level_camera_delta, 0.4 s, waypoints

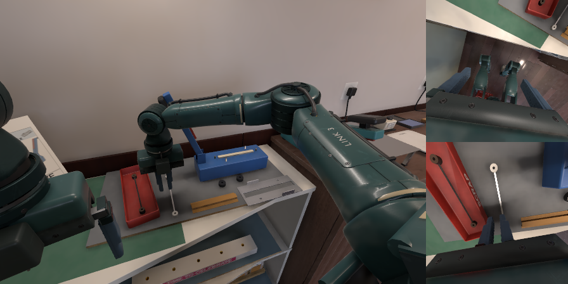R -139 378 397, -2 100 0, 94 1 35, 14. L -183 248 113, 0 100 0, 87 0 49, 110. Base. Camera 450, 0 50 86, 100 0 0

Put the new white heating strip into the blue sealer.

R509514506500502500501 L500500500 B500500500
